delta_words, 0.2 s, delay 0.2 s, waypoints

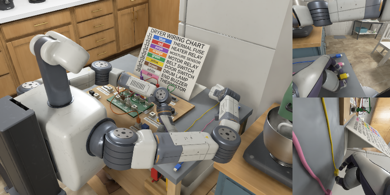R 377 769 1092, 56 60 57, -71 0 70, 10, tips 16 29 124, 16 64 126, 6 43 74, -10 40 66, -22 39 60. L 41 769 742, -45 76 -47, -72 0 69, 11, tips 15 -28 125, 15 -65 125, 6 -43 74, -10 -41 66, -22 -39 59. Base. Camera 789, -1 57 82, 100 2 0

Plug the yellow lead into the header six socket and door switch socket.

R left 1 down 5 ccw 1 open 1t500500500i500500500m500500499r500500500l500500500 L left 1 down 5 near 1 tipaway 0 open 1t500501500i499500500m500500499r500500500l501500499 B500501500
